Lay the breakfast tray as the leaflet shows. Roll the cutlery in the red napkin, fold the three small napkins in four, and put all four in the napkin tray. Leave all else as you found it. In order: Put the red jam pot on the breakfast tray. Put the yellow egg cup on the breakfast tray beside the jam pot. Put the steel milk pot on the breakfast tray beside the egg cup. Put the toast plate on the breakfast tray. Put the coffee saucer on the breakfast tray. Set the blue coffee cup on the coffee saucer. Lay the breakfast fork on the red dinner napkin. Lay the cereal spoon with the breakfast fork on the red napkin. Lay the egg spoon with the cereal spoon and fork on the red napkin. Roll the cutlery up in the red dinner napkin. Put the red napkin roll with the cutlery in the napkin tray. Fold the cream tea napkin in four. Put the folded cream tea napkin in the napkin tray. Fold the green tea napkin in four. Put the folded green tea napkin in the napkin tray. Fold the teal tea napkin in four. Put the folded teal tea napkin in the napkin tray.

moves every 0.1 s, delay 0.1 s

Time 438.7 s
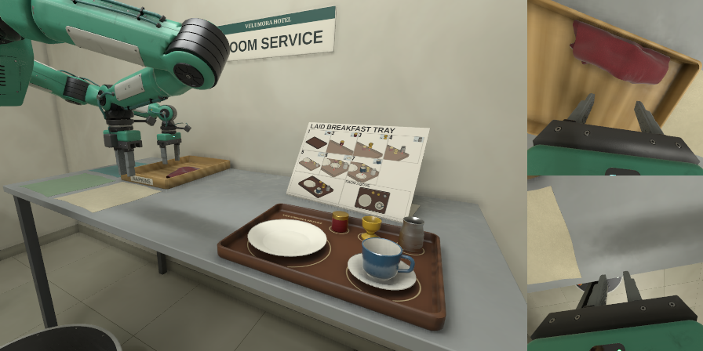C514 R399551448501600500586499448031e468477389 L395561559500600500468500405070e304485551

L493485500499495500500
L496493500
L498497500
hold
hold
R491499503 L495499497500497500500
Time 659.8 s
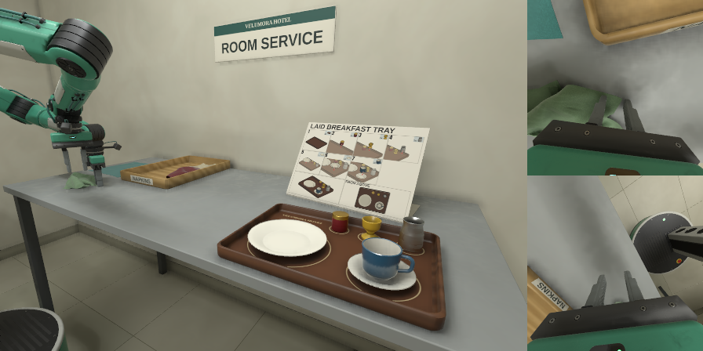C514 R340556481500600500422500437035e399471415 L329583530498600502562503422023e243507556

L497501502500500500493
L496501503
L496501503500500500495
L496501503
L496501503500500500496
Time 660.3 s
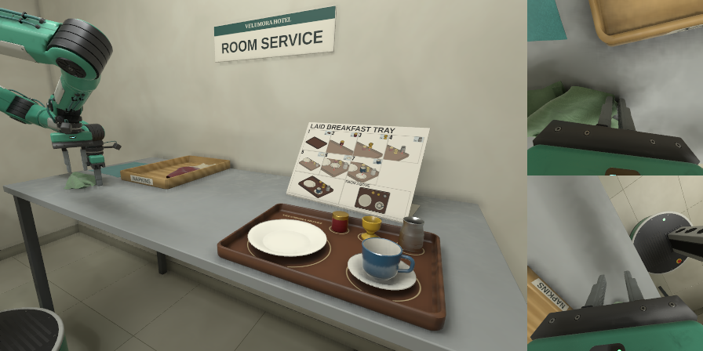C514 R340556481500600500422500437035e399471415 L328583531498600502562503422011e242506557

L496501503
L496501502
L496502503
L496502503
hold
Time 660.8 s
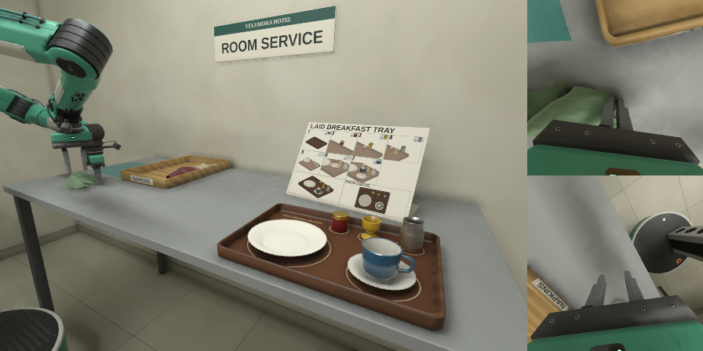C514 R340556481500600500422500437035e399471415 L327583532498600502562503422006e241506558

hold
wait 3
L497496502500499500500
L497490503499498499500
L499485503499498499495
L499483502499499499500
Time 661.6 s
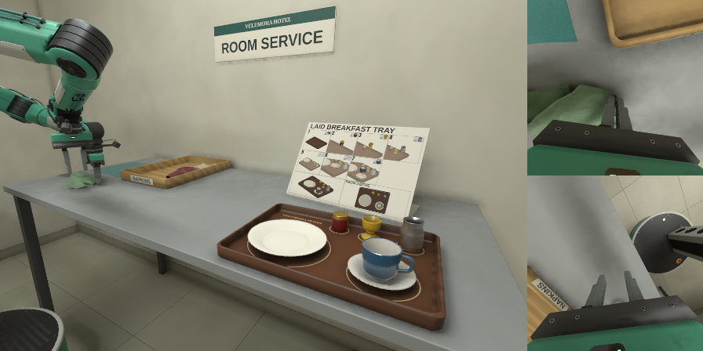C514 R340556481500600500422500437035e399471415 L327580533499600501564501423005e240505560

L499484503499499499500
L498485504499498499500
L499486507500497500500
L499486509500495500500
L499487512500494500500
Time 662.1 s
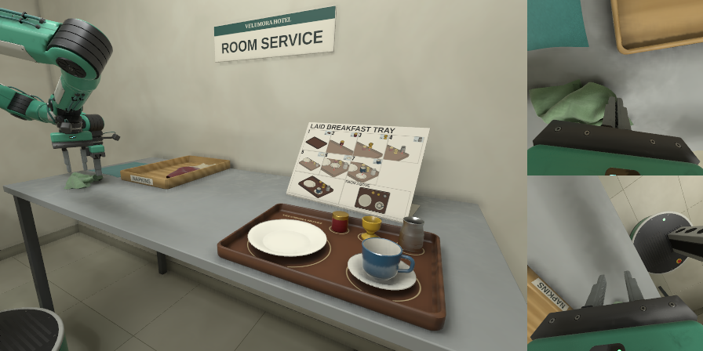C514 R340556481500600500422500437035e399471415 L327572536500600500567500426002e238502563

L498487514500493500500
L498487515500492500500
L499487515500492500500
L499488516500492500500
L499488516500492500500
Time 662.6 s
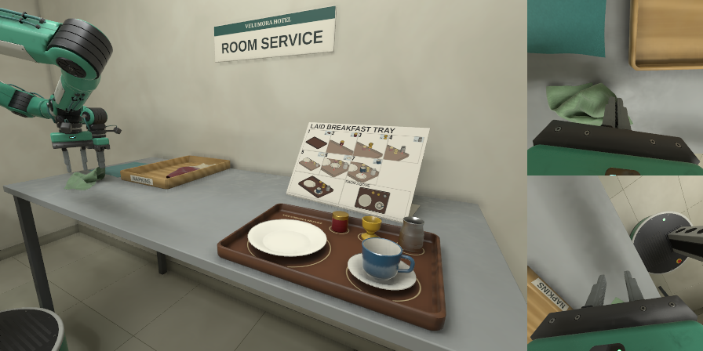C514 R340556481500600500422500437035e399471415 L327566544500600500577500436002e237499566

L499488516500492500500
L499488515500493500500
L499488515501493500500
L499488515501493500500
L499490513500493500500
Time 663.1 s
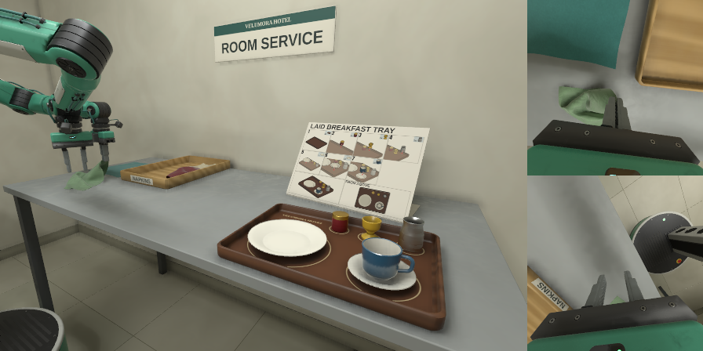C514 R340556481500600500422500437035e399471415 L327560553500600500585500447002e235496568

L498492510500495500500
L498495506
L499497502500499499500
L499499499
hold
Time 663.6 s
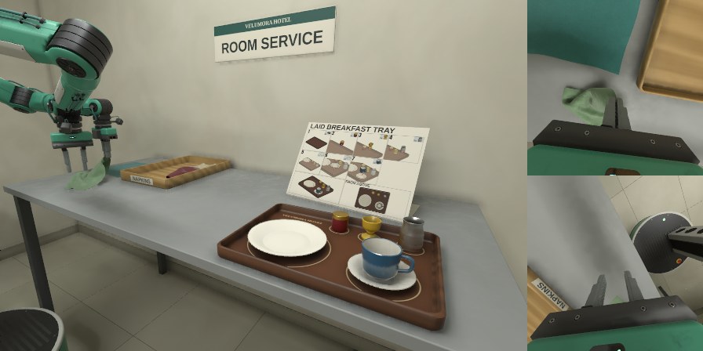C514 R340556481500600500422500437035e399471415 L327558555500600500587500451002e235496569

hold
hold
R495502504500504500500
R492505510500507500500
R488508517500511500500
R485510521500514500500
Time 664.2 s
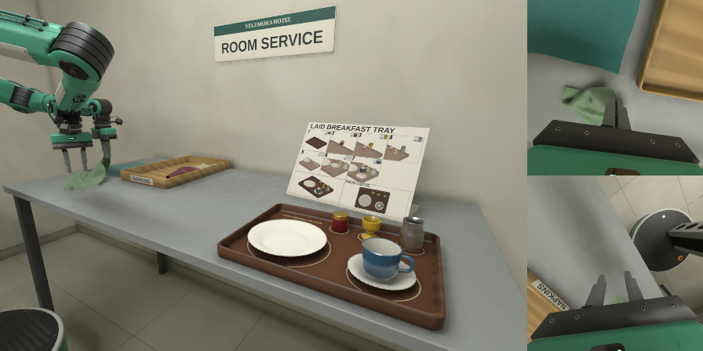C514 R338557484500600500418500442035e398474420 L327558555500600500587500451002e235496569

R482512525500518499500
R481514527500519499500
R482513526500518500500
R483512523500516500500e491516528
R485510519501514500500e491513524
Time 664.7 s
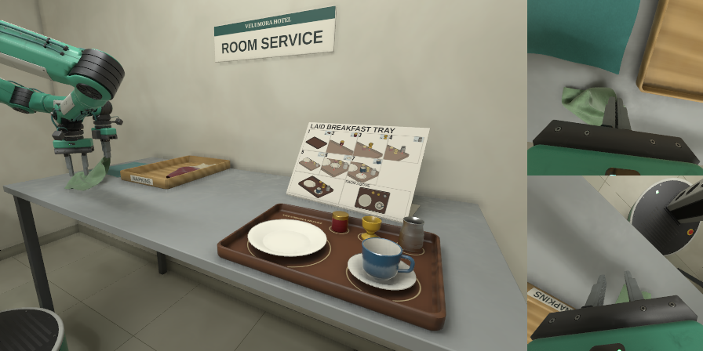C514 R330564497500600500404500471035e394485437 L327558555500600500587500451002e235496569

R488508516501511500500
R491506512500509500500
R493503509500506500500
R496501505
hold
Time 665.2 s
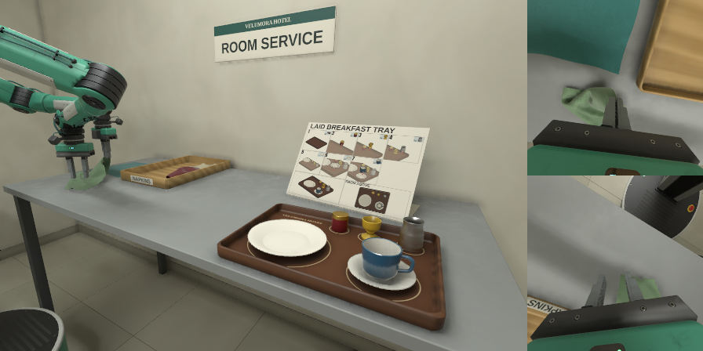C514 R325568505500600500401499488035e391489443 L327558555500600500587500451002e235496569

hold
hold
R496503503500503499500
R494507506500506499500
R494509508500507500500
R494510508500507500500
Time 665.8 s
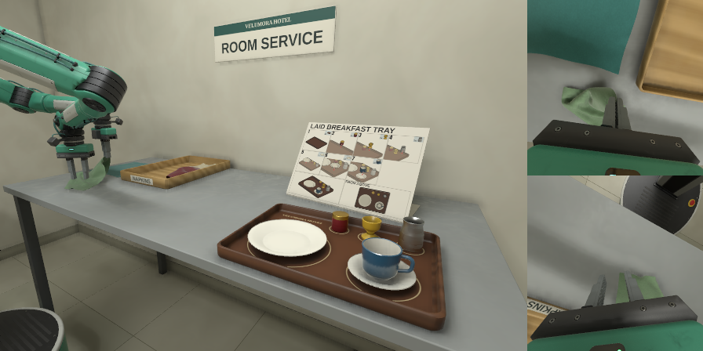C514 R324570506500600500400500493035e390491446 L327558555500600500587500451002e235496569

R494509508500507500500
R494508508500507500500
R495507508501507500500
R495507507501507500500
R496506506500507500500
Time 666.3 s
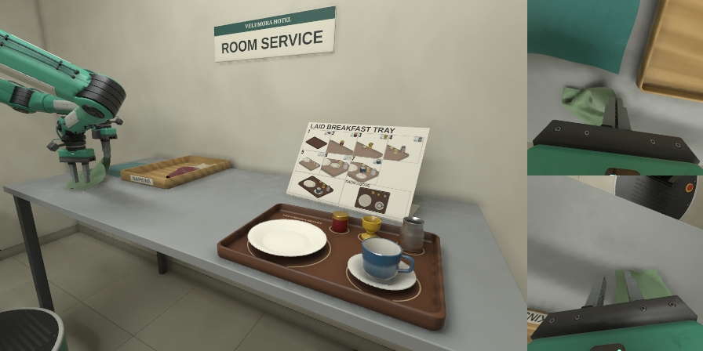C514 R322575511500600500400500506035e387496449 L327558555500600500587500451002e235496569

R496506506500508501500
R496506505500508501500
R497505505500507501500
R497505504501505501500
R498505502501503500500
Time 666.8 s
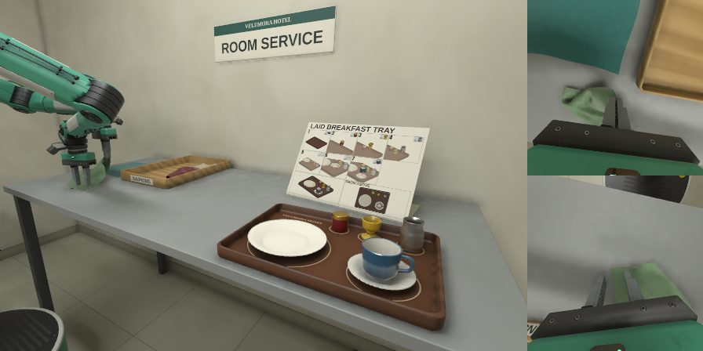C514 R320579514498600500402498520035e385499450 L327558555500600500587500451002e235496569

R499506500500502500500
R499506500
R499506500
R498506499
R499504499
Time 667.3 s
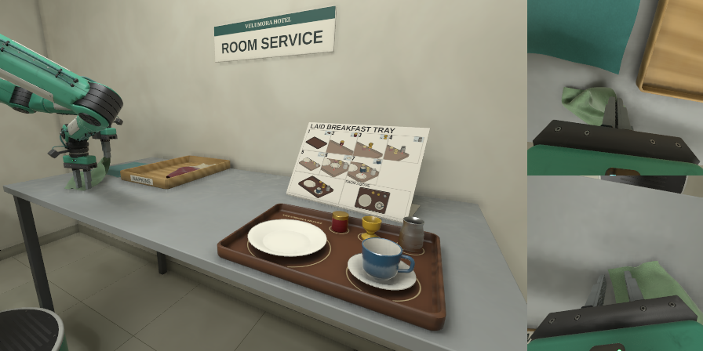C514 R320582514498600500402498521035e384501450 L327558555500600500587500451002e235496569

R499501500
hold
L499499500
R499500500500500499494
R498500500
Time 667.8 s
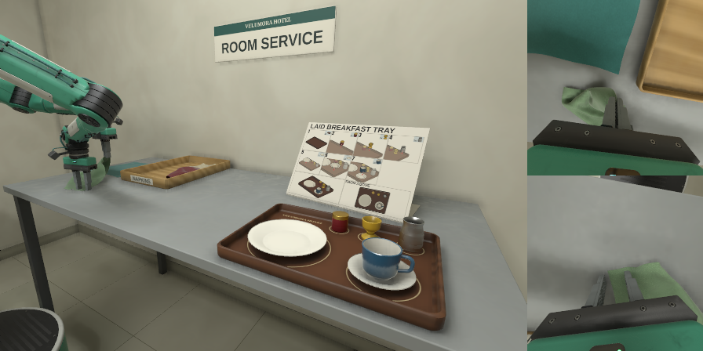C514 R320583514498600500402498521029e384501450 L327558555500600500587500451002e235496569

R497500500500500500493
R496500500
R496500500500500500495
R496500500
R496500501500500499494
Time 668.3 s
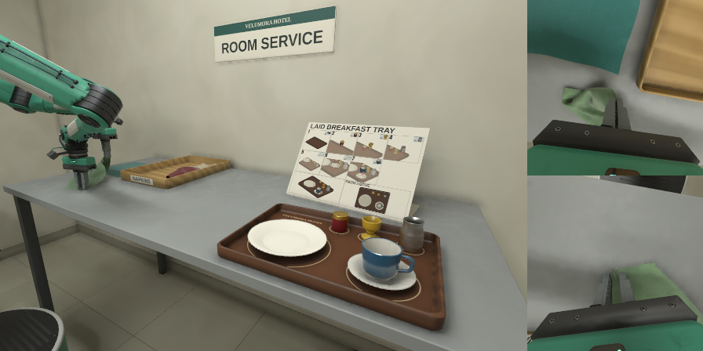C514 R319583515497600500402497521017e383501450 L327558555500600500587500451002e235496569

R496501501
R496501500500500500497
R496501500
R496501500500500500495
R496501500
